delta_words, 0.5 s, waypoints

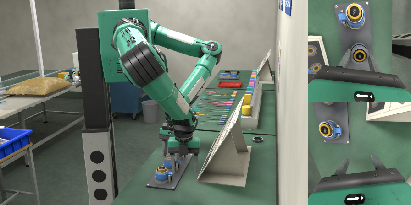R 85 573 1149, -1 100 0, 99 1 -12, 71. L 42 620 1372, -13 97 -19, -81 0 58, 55. Base. Camera 684, -1 26 97, 100 5 0

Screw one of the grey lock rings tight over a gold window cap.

R right 0 L left 2 down 1 cw 1 tipleft 1 open 11 B500500500
